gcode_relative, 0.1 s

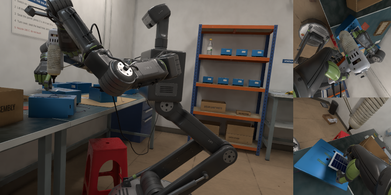R 550 20 840, -4 -1 -100, -2 100 -1, 35, tips 15 12 111, 15 80 111, 6 45 64, -10 43 57, -22 42 52. L 443 147 1056, -9 -99 8, 3 8 100, 49, tips 16 -15 124, 21 -79 125, 4 -78 126, -13 -77 122, -28 -86 110. Base. Camera 312 1110 965, -21 -97 -12, -98 20 7

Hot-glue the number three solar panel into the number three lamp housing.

T1 G91 G1 X-11.8 Y-0.7 Z7.4 A0.0 B0.4 C0.1 S19.6
T2 G91 G1 X5.8 Y1.4 Z1.5 A0.7 B0.2 C0.1 S33.8
T2 M100 (thumb) 0.2 1.2 0.5
T2 M100 (index) 0.0 -0.9 0.5
T2 M100 (middle) -0.4 -1.1 0.7
